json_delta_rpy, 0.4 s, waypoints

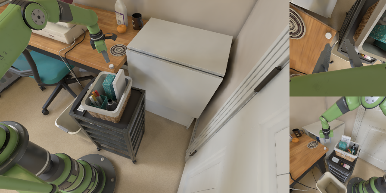R 579 21 108, 9 -10 -99, -72 -69 1, 41. Camera 66 -450 679, 52 24 -82, 42 -91 0

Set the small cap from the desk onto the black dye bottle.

{"arm": {"position": {"x": 34.5, "y": 17.3, "z": -62.8}, "rotation": {"roll": -2.6, "pitch": -3.0, "yaw": 23.0}}}
